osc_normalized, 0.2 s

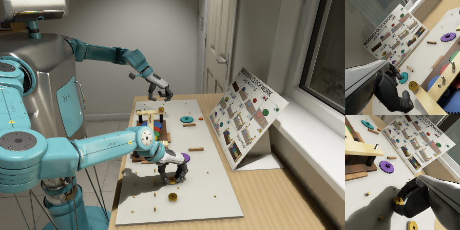R 512 -271 28, 0 0 -100, 94 35 0, 19, tips 16 30 124, 23 65 125, 6 63 125. L 484 149 122, 0 0 -100, -99 17 0, 22, tips 16 -21 107, 17 -73 108, 6 -43 74. Base. Camera 480 -863 564, 5 89 -45, 100 -6 -1

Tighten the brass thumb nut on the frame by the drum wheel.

[-0.005, 0.004, 0.085, 0.000, 0.000, 0.000, 0.90, 0.000, 0.000, 0.000, 0.000, 0.000, 0.000, 0.000, 0.000, 0.000, 0.000, 0.000, 0.000, 0.000, 0.000, 0.000, 0.54, 0.000, 0.000, 0.000, 0.000, 0.000, 0.000, 0.000, 0.000, 0.000, 0.000, 0.000, 0.000]
